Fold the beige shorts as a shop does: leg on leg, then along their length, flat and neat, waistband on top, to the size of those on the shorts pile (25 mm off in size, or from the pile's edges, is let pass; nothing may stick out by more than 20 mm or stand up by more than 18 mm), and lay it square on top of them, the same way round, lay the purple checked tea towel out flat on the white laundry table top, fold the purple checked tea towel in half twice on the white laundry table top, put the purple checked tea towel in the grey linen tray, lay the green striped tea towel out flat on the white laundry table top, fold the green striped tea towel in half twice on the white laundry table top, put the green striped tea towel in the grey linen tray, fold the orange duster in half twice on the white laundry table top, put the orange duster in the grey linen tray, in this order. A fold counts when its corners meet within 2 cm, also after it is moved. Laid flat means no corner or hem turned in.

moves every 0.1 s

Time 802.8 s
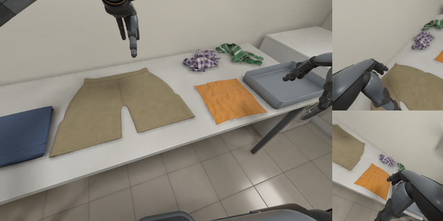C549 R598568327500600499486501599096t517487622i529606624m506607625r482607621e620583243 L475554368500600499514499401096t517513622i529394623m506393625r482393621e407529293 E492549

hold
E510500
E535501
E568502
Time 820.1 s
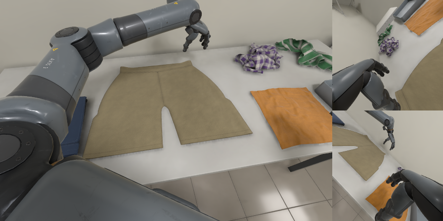C554 R612575291500600499466501594085t517498624i528599625m506600625r483597621e618574194 L535593407493598519407500464083t517503623i528403625m506403624r483403621e445553335 E522554

R486509516501485500500t500499500i500498500m500500499 L499506505i500502499
R486510515500485500500t500506501i500496501m500498500r500497500 L499506505t500493501i500502500r500503500
R486510514500485501500t500501500i500498500m500498500 L500506505t500489501i500505501m500503500
R487510514501485501500t500501500i500499500m500498500r500497500 L500505505t500497500i500504500m500504500r500504500
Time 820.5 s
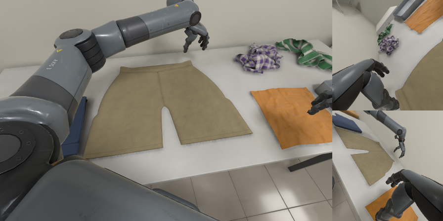C554 R606579298500600500445500583079t517500624i528595625m506597624r483594621e621572200 L535596409493598519407500464072t517495624i528406625m506406624r483406621e447554335 E522554

R487510514501485500500t500509500i500495500m500496500 L500506506t500498500i500502500m500501500
R486510513500484500500t500501499i500498499m500496500r500496500 L500506505t500502499i500499499m500502500
R487511512500484500500t500502499i500497499m500495500 L499506505i500499500m500501500r500502500
R487511512500485500500t500501499i500497499m500495500r500496500 L499506505t500495500i500503500m500502500r500504500
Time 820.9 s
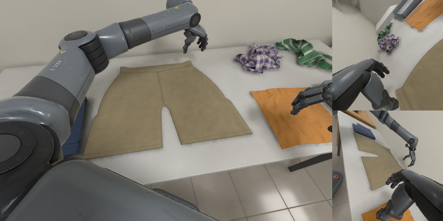C554 R600584304500600500426500568072t517503624i528591624m506592624r484590621e623572208 L535598411493598519407500464072t517496623i528407625m506408624r483409621e449555335 E522554

R487512512500485500500i500496500m500495500 L500507506t500498500i500503500m500502500r500502500
R487513512501485500500t500507500i500495500m500498500r500496500 L500508506499500500500t500497500i500505500m500505500r500505500
R487515512501485500500t500502500m500498500r500498500 L500508506t500499500i500505500m500505500
R487516511500485500500t500503500i500497500r500496500 L499508506t500497500i500505500m500505500r500505500
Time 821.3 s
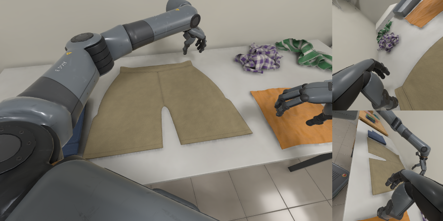C554 R594590309500600500413500549063t517508623i527586624m506588624r484587621e623574217 L535602414493598518407500464063t517492623i527413625m506413624r484414621e452556335 E522554

R487517511500484500500t500510500i499493500m500496500r500497500 L499509506t500499500i500501500m500501500
R488518511500484500500t500504500i500495500m500495500r500495500 L500510506499500500500t500493500i500503500m500501500r500504500
R488518510500485500500m500495500 L499510506t500498500m500502500r500502500
R488519509500485500500t500501500i500497500m500495500r500495500 L500510506t500495500i500505500m500505500r500504500
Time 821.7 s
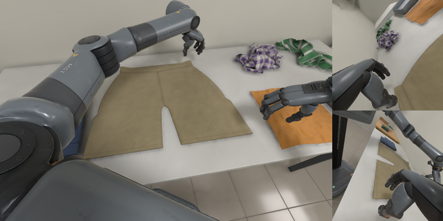C554 R588598314500600500403500526053t517513623i527581624m506583624r484582621e621578227 L534606417493598517407500464056t517488623i527416625m506415625r484418621e456557334 E522554

R488520509500485500500t500499500i500499500m500499500r500497500 L499510506i500505500m500505500
R488520510500485500500t500505500i500496500m500499500r500496500 L500510507499500500500t500496500i500505500m500505500r500505500
R488521509500485500500t500501500i500498500m500498500r500498500 L499511507t500497500i500505500m500505500
R489521508501485500500t500504500i500496500m500495500r500496500 L500511506t500496500i500502500m500501500r500504500
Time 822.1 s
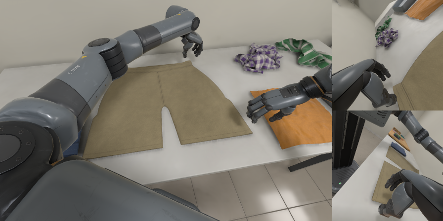C554 R583608318500600500400500503048t517515623i526578624m506581624r485578621e618581236 L534611420493598516407499464046t517484623i526422625m506421625r485422621e461559334 E522554

R490519507501486500500t500503500 L499510506t500499500i500502500m500502500r500502500
R491517506500488500500i500497500m500495500 L500508505500500499500t500499500i500502500r500502500
R493513504500491500500t500505500i500498500m500499500 L500507503t500492499i500506499m500504499
R495509503500494500500t501510499i500495500m500498500 L499505503t499500500i500501500m500501500
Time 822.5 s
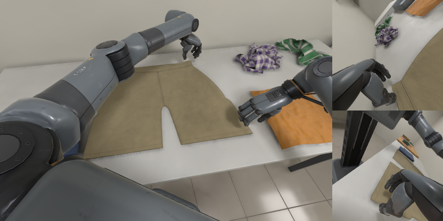C554 R580615320500600500401500486040t517519624i526575624m506576624r485576621e615584242 L534615422494599516407500464039t517480623i526426624m506423624r485425621e466560333 E522554

R498504501t500501500i500499500 L500502501t500494500i500504500m500502500
Rt500498500i500501500 L500500500t500502501i500499501m500501501
Lm500502500
hold
hold
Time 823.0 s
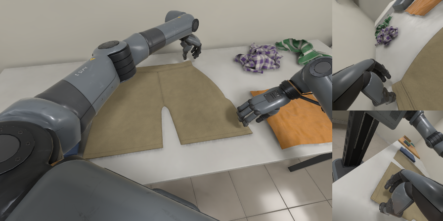C554 R580615321500600500401500485039t517520623i526575624m506575624r485576621e614584243 L534615422494598516407500464039t517481624i526426625m506425625r485425621e467560333 E522554

R499504499
R498508499
R497510499
R497509499
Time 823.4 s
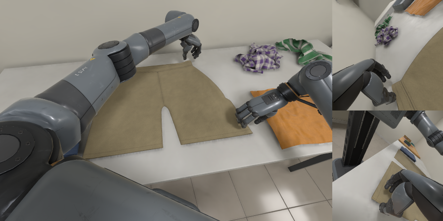C554 R579618320500600500401500485039t517519623i526575624m506575624r485576621e614585242 L534615422494598516407500464039t517481624i526426625m506425624r485425621e467560333 E522554

R498505499
hold
R500500499
hold
hold
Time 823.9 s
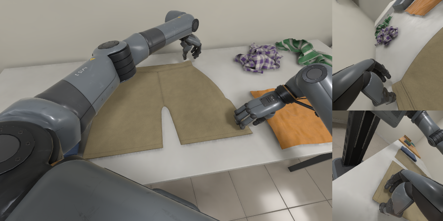C554 R578620320500600500401500485039t517519623i526575624m506575624r485576621e614586242 L534615422494598516407500464039t517481624i526426625m506425624r485425621e467560333 E522554

R500502500
R500504500
R500505500
R500504500
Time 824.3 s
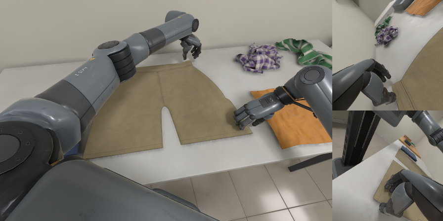C554 R578621320500600500401500485039t517519623i526575624m506575624r485576621e613586241 L534615422494598516407500464039t517481624i526426625m506425624r485425621e467560333 E522554

R500504500
R500504500
R500504500
R500504500
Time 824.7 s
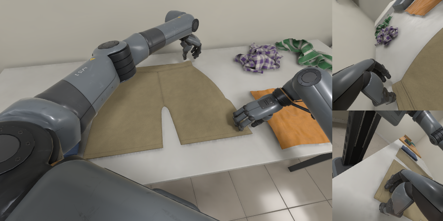C554 R578623320500600500401500485039t517519623i526575624m506575624r485576621e613587241 L534615422494598516407500464039t517481624i526426625m506425624r485425621e467560333 E522554

R500504500
R500504500
R500505500
R500505500
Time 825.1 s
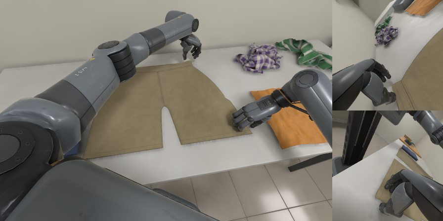C554 R578625320500600500401500485039t517519623i526575624m506575624r485576621e613587241 L534615422494598516407500464039t517481624i526426625m506425624r485425621e467560333 E522554

R500500500
hold
Ri500500501
hold
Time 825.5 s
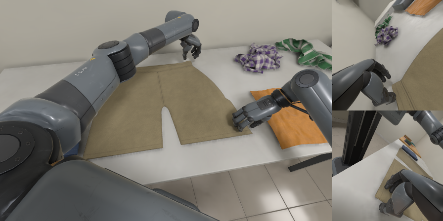C554 R578625320500600500401500485039t517519623i526575624m506575624r485576621e613587241 L534615422494598516407500464039t517481624i526426625m506425624r485425621e467560333 E522554

hold
hold
Rm500500501 L501504501
L502507501
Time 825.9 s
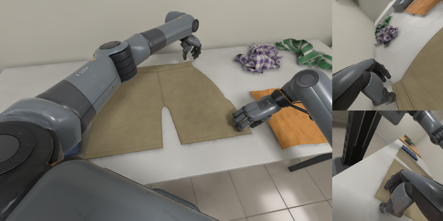C554 R578624320500600500401500485039t517519623i526574625m506575625r485576621e613587241 L534616422494598516407500464039t517481624i526426625m506425624r485425621e468560333 E522554

L503508501
L503508502
L503508502
L502508501
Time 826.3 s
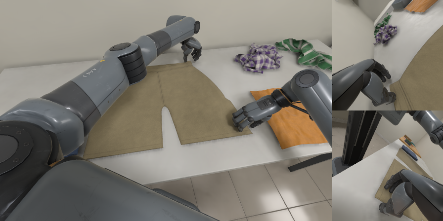C554 R578624320500600500401500485039t517519623i526574625m506575625r485576621e613587241 L536620423494598516407500464039t517481624i526426625m506425624r485425621e474560331 E522554

L501505500e517498496
Le511497498
Ri500501499m500500499
hold
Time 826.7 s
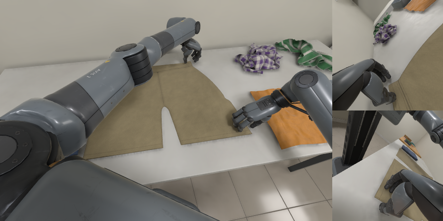C554 R578625320500600500401500485039t517519623i526574625m506575625r485576621e613587241 L536621423494598516407500464039t517481624i526426625m506425624r485425621e478560330 E522554

hold
hold
L500500500e507501499
Le506502498
Ri500500501
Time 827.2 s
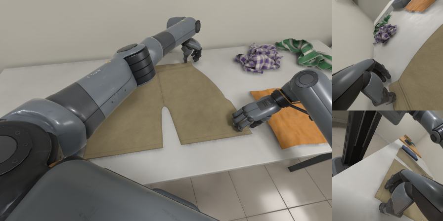C554 R578625320500600500401500485039t517519623i526575624m506575624r485576621e613587241 L536621423494598516407500464039t517481624i526426625m506425624r485425621e480560329 E522554

Rm500501501
R500500499
L500502499
L500504499e504497501
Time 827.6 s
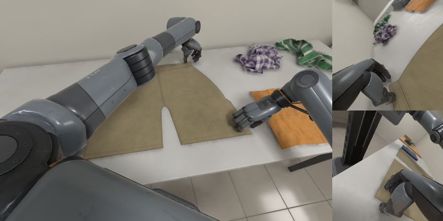C554 R578625320500600500401500485039t517519623i526575625m506575625r485576621e613587241 L536621423494598516407500464039t517481624i526426625m506425624r485425621e480560329 E522554

L500504500e505496499
L500503500e503499499
Rm500499500 L500504499e499502500
L500504500e494503501
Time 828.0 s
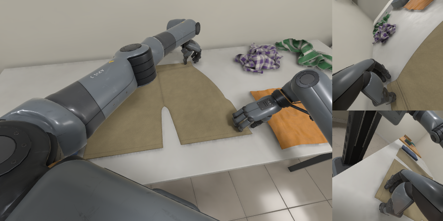C554 R578624320500600500401500485039t517519623i526575625m506575625r485576621e613587241 L536623423494598516407500464039t517481624i526426625m506425624r485425621e481559329 E522554

L499505500e491504501
L499505500e492504501
L500500500i500500499e503499499
Lt500500499
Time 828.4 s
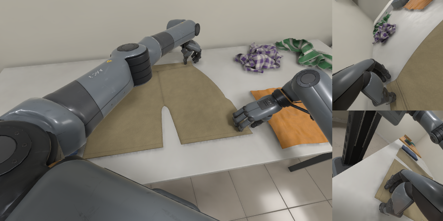C554 R578624320500600500401500485039t517519623i526574625m506574625r485576621e613587241 L536623423494598517407500464039t517481624i526425625m506425624r485425621e480559329 E522554

hold
R500500500m500501500
hold
Ri500501499
R500501500 L501501500
R500502500 L500502500
